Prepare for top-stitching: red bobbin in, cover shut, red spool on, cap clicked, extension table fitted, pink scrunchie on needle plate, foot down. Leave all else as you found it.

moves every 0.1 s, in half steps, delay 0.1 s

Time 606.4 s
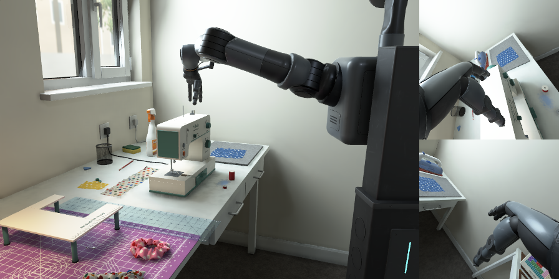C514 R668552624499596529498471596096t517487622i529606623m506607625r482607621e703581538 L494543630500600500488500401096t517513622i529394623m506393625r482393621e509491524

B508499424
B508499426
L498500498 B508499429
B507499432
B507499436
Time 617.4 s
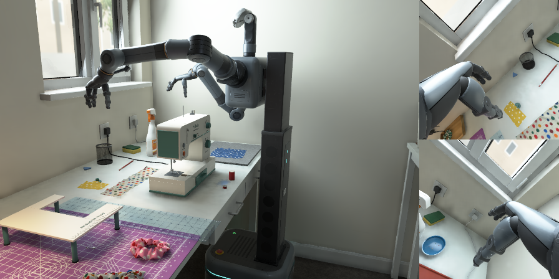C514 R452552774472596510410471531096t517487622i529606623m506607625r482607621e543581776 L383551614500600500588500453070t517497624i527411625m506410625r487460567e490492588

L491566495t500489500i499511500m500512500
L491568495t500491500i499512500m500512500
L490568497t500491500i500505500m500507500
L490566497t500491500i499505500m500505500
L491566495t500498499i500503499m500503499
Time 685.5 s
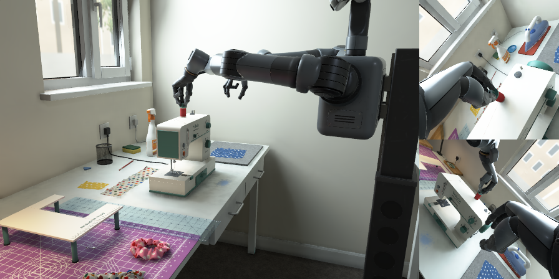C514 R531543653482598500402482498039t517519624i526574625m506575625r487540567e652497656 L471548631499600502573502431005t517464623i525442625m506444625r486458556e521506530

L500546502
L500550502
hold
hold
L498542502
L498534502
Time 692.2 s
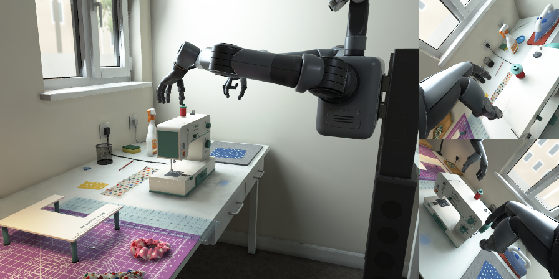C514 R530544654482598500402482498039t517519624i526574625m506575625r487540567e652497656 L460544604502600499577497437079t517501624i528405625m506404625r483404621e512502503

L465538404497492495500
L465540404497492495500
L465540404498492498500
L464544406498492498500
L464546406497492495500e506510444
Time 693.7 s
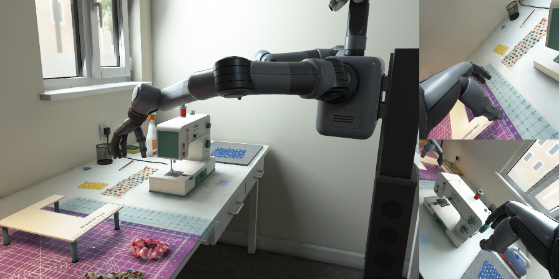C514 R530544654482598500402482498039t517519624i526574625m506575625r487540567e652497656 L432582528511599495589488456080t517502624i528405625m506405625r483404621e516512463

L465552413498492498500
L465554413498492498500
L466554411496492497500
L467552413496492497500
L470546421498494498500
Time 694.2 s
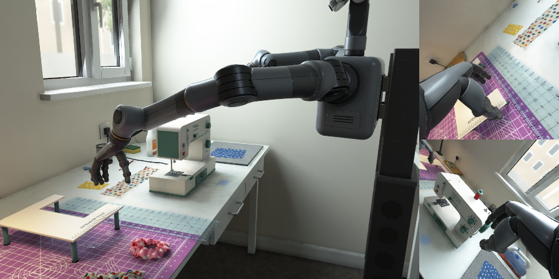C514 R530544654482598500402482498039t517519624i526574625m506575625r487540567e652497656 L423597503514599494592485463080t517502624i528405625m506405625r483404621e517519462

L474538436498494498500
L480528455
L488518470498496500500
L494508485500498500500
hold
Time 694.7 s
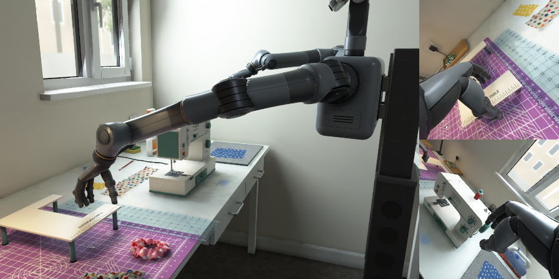C514 R530544654483598500402483498039t517519624i526574625m506575625r487540567e652497656 L418605490516599494593483467080t517502624i528405625m506405625r483404621e516525467

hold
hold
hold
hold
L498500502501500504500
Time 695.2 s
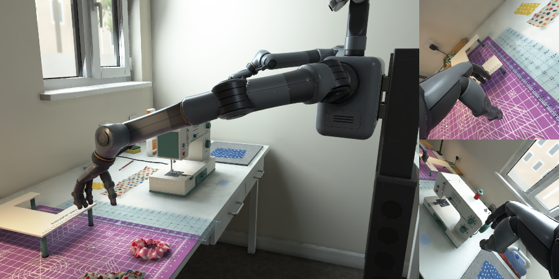C514 R530544654482598500402482498039t517519624i526574625m506575625r487540567e652497656 L418605490516599494593483467080t517502624i528405625m506405625r483404621e516526467

L493502505503500510500
L489504509506498519500
L484504512509498525500e507496477
L482506514510498530500e511494477
L482508516512498532500
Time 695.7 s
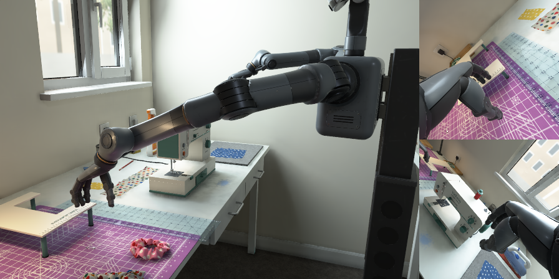C514 R530544654482598500402482498039t517519624i526574625m506575625r487540567e652497656 L414605492501600499595499468080t517502624i528405625m506405625r483404621e517525462

L482512516512500528500
L479518517511500526500
L478524515509500519500
L480532511506500513500
L483532508503500508500
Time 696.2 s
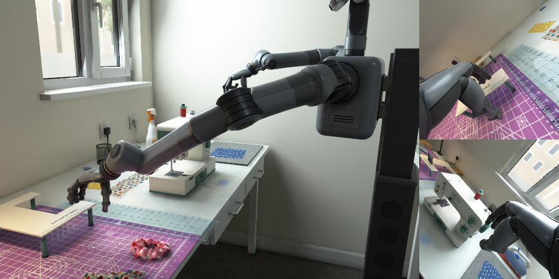C514 R530544653482598500402482498039t517519624i526574625m506575625r487540567e652497656 L408610496478597507592523469080t517502624i528405625m506405625r483404621e519534463

L490534503501500504500
L494530501
L498526500
L502526498
L502528498
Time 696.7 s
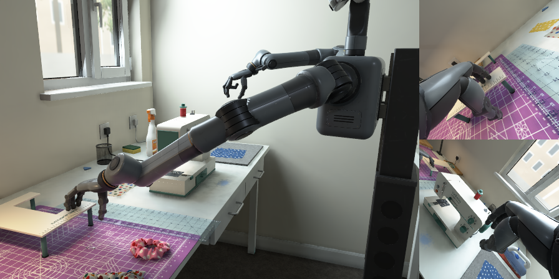C514 R531543654482598500402482498039t517519624i526574625m506575625r487540567e652497656 L406615496474596509591528469081t517502624i528405625m506404624r483404621e519540469

Li500501500
hold
L504526499m500500502
hold
Lm500501503
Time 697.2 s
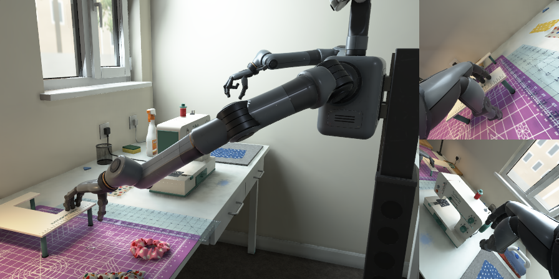C514 R531543654482598500402482498039t517519624i526574625m506575625r487540567e652497656 L405616496472596509590530469080t517502624i528406625m506405623r483404621e519541470

hold
Lt500502500i500498500m500499503r500499500
L506522501i500497500
L506516501i500497500m500498502r500498500
L504506501t500502500i500497500m500498501r500497500
L502496502t500503500m500497501r500497500
L496484501t500505499i500496500m500494500r500495500
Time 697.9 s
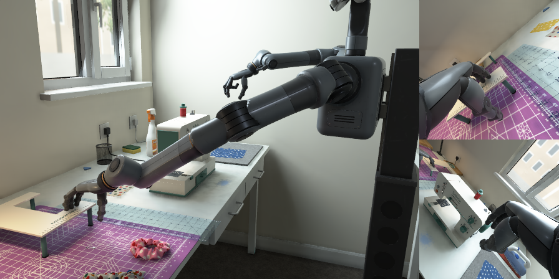C514 R530544654482598500402482498039t517519624i526574625m506575625r487540567e652497656 L405615496473596508591528469087t516505623i528401625m506401625r483402621e518539469

L492474503499498494500t501503500i500498500m500496500r500497500
L486470502497498495500t501506499i501495499m500495499r499494500
L477470503t500502500i500498500m500500499r500498500
L469470508498498498500t500503499i500496499m500497499r500496500
L474480511499498494500
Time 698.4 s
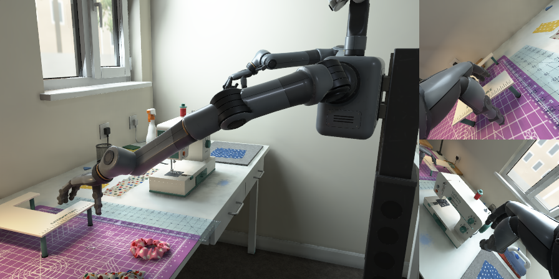C514 R530543654482598500402482498039t517519624i526574625m506575625r487540567e652497656 L400608497475597507592525470096t517511622i529396624m506395625r482396621e514533477

L485492506
Le497516554
L500500498500500498500
hold
hold
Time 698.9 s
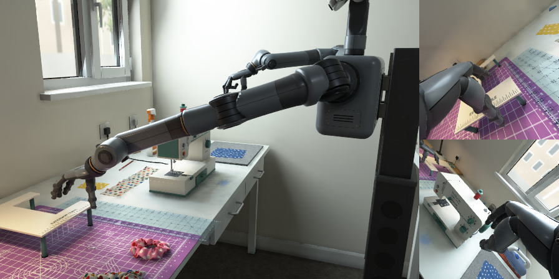C514 R530544654482598500402482498039t517519624i526574625m506575625r487540567e652497656 L398607498479598507593522471096t517513622i529394623m506393625r482393621e514536487

hold
L498500500
hold
hold
hold
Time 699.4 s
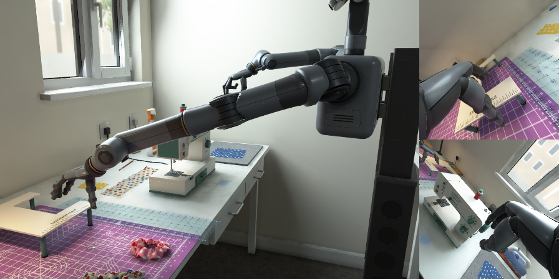C514 R530544654482598500402482498039t517519624i526574625m506575625r487540567e652497656 L398607498479598507593522471096t517513622i529394623m506393625r482393621e514536488

R500510500e500510500 L500510500e500510500
R500526500e500526500 L500526500e500526500
R500540500e500538500 L498540500e500540502
R500544500e500544500 L498546500e500546502
R500542500e500546500 L498544502e500544500
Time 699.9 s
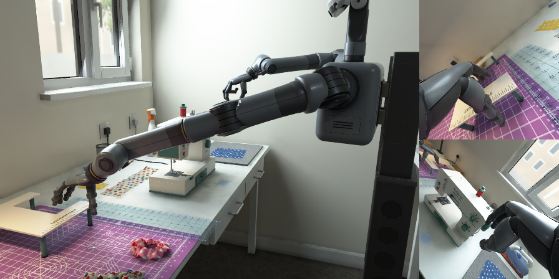C514 R530551654482598500402482498039t517519624i526574625m506575625r487540567e652504656 L398615498479598507593522471096t517513622i529394623m506393625r482393621e514544488

R500530500e500534500 L500530500e500532498
R500512500e500516500 L500512500e500514498
hold
hold
hold
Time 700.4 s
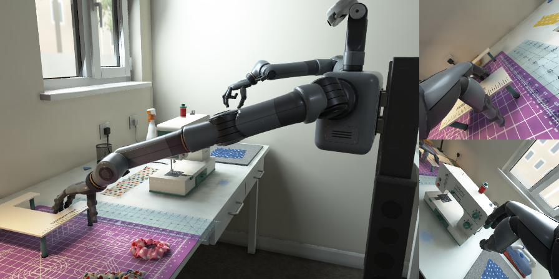C514 R530555654482598500402482498039t517519624i526574625m506575625r487540567e652508656 L398619498479598507593522471096t517513622i529394623m506393625r482393621e514548488

hold
L500496502500500502500t500499500i500501500m500502500r500501500e497490475
L506498499t500497501i500502501m500503500r500503500e497478451
L515500494498500500500t500494502i500502501m500502500e495468445
L523504491499502496500t500496501i500504501m500503500e499464451
L530504488499502492500t500497501m500501500r500503499e500462458
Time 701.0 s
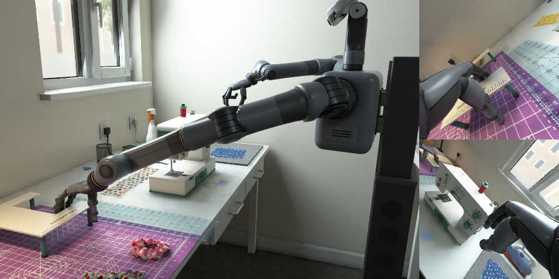C514 R530555654483598500402483498039t517519624i526574625m506575625r487540567e652508656 L399618498479598506593522470096t517508623i529395624m506395624r482396622e513542477

L532502486498502488500t500494502i500506502m500502501r501506499e503464466
L534502484494502485500t500488503i500507502m500503501
L534502484494504485500t500489502r500503500
L534500486494504483500t500490501i500507501m500503500r500504501
L534500486492504483500t500498500i500504501m500501500
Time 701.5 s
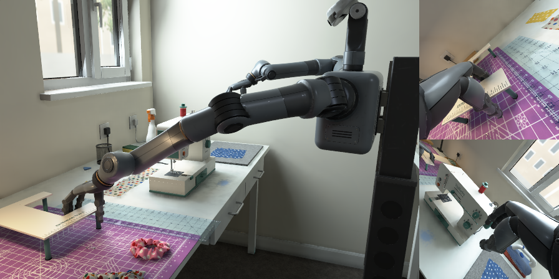C514 R530555654482598500402482498039t517519624i526574625m506575625r487540567e652508656 L407617494489599504594512468079t517496626i528402626m506399625r483400620e514533469

L536500487493502481500t500496501i500506501m500502500
L534500486493502481500t500501500i500503500m500501500
L532498488492502483500t500495500i500505500m500502500r500502500
L532496490492502483500t500499500i500502500m500501500
L532494490494502483500t500496500i500503500m500501500r500502500
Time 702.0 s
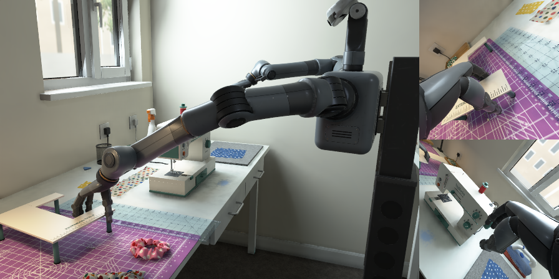C514 R530555654483598500402483498039t517519624i526574625m506575625r487540567e652508656 L417617491505600497594494466070t517491626i528407626m506401625r483404621e515529465

L529496492494502485500t500496501i500503501m500501500r500502500
L521498491495500489500t500494500i500505500m500503500r500502500
L515498496497500492500i500505500r500502500
Lt500497499r500503500
Lt500498499i500503500m500502500
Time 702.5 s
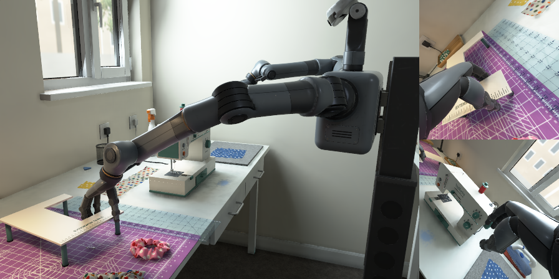C514 R530555654482598500402482498039t517519624i526574625m506575625r487540567e652508656 L423617489516599494592483465061t517485627i527412626m506404625r483406621e516527463

Lt500498499i500503500m500502500r500503500
Lt500497499i500503500m500503500
Lt500496498i500504499m500503499r500503500
L500498498t500495498i500504499m500504499
Lt500496499
Lt500499501i500500501m500499501r500499500
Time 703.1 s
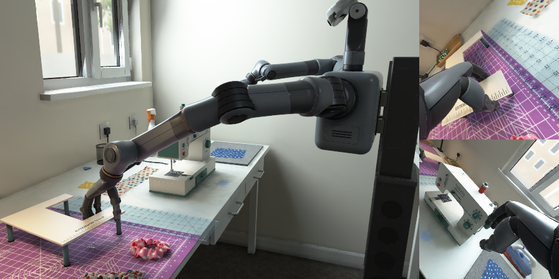C514 R530555654483598500402483498039t517519624i526574625m506575625r487540567e652508656 L423617489516598494592483465055t517484624i527416625m506409624r484410621e516527463

Lt500501501i500498501m500497501
Li500498501r500498500
Lr500499500
hold
Lt500502501i500498500m500498500r500498500
L500500500500502500500
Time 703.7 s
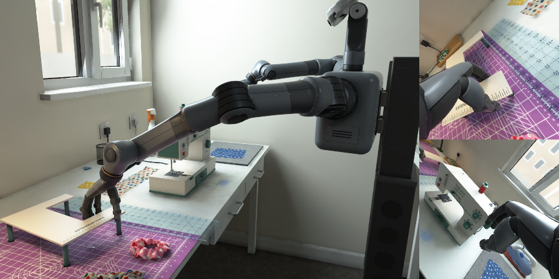C514 R530555654482598500402482498039t517519624i526574625m506575625r487540567e652508656 L423617489516599494592483465060t517486626i527413627m506407625r483408621e516527463

L498500498
L495500495500506500500t500508499i500497499m500499500r500497500
L491500493500510500500t500511498i500495498
L487500490500514498500t500511498i501495499m500499499
L487500488500514498500t500508498i500496499
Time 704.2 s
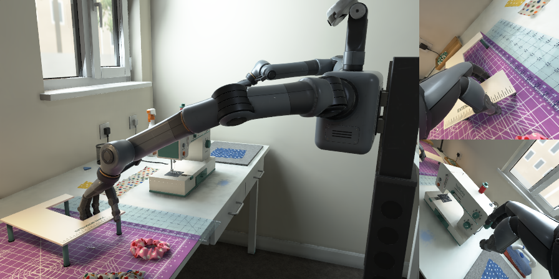C514 R530555654482598500402482498039t517519624i526574625m506575625r487540567e652508656 L421616487516598492589483459075t517497625i528407625m506405625r483404621e515530465

L493500491500510500500
L497500495500506500500i500499500
Lt500502500i500499500
L500500500t500501500
hold
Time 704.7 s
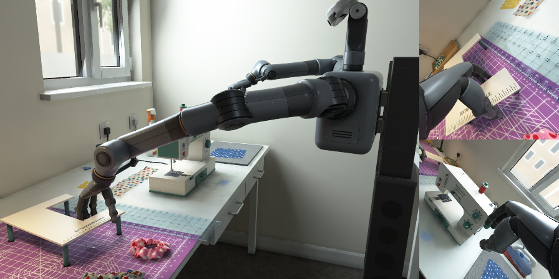C514 R530555654482598500402482498039t517519624i526574625m506575625r487540567e652508656 L420617486516598492587482454081t517502624i528405625m506404624r483404621e515533467

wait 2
Lt500495500i500504500m500505500r500505500
hold
Lt500495500i500504500m500505500r500505500
Lt500495500i500504500m500505500r500505500
Lt500495500i500504500m500505500r500505500
Lt500495500i500504500m500505500r500505500
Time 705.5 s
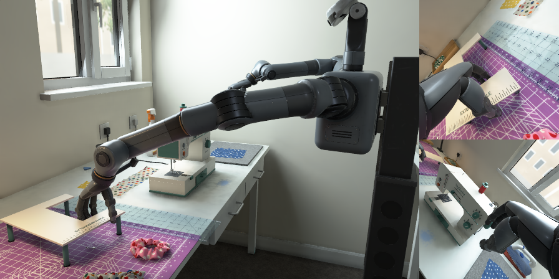C514 R530555654482598500402482498039t517519624i526574625m506575625r487540567e652508656 L420617486516598492587482454068t517495624i527410625m506411624r484411621e515533467

Lt500495500i500504500m500505500r500505500
Lt500496500i500505500m500505500r500505500
Lt500496500i500504500m500505500r500505500
Lt500501500i500505500m500505500r500505500
Li500505500m500505500r500501500
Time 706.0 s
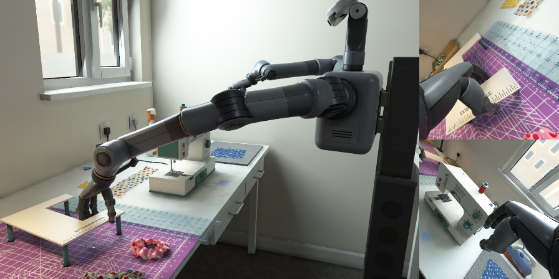C514 R530555654482598500402482498039t517519624i526574625m506575625r487540567e652508656 L420617486516598492587482454056t517490624i527417625m506419624r484418621e515533467

Li500505500m500505500r500499500
L500500500i500501500m500505500r500499500
Li500499500m500505500
Lt500492500i500503500m500501500r500501500
Lt501479498i499510499m500503499r500502500
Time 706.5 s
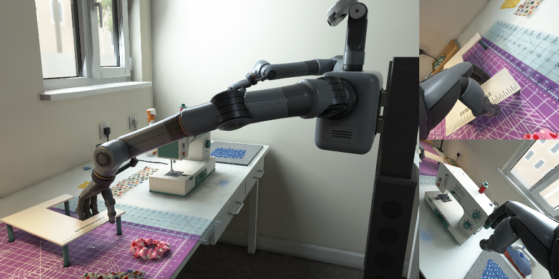C514 R530555654482598500402482498039t517519624i526574625m506575625r487540567e652508656 L420617486516598492587482454053t517493624i527420625m506425625r484418621e515533467

Lt502468495i499517497m500506498r500504500
Lt502468494i499518497m500508498r500505499
Lt502468493i498520496m500511497
Lt503468493r500505499
Lm500508498
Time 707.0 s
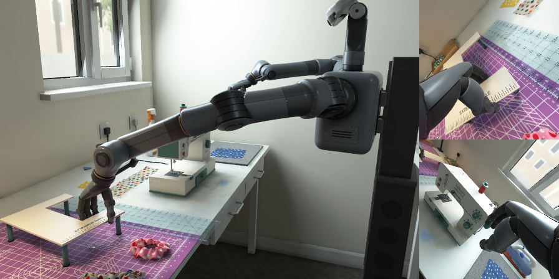C514 R530555654483598500402483498039t517519624i526574625m506575625r487540567e652508656 L420617486517598491587481454045t516487623i526423624m506428624r484420621e515533468

hold
hold
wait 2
L498496500
hold
L498496500
